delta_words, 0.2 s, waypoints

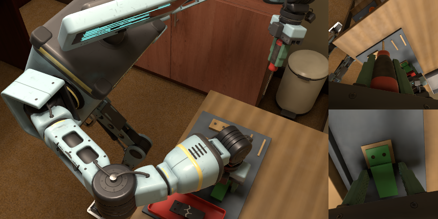R 169 939 494, 1 100 1, 88 0 -48, 54. L 334 733 798, -17 94 -30, 28 -25 -93, 29. Base. Camera 1821, 0 77 64, 100 0 0

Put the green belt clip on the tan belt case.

R left 1 close 40 L up 1 close 29 B500500500
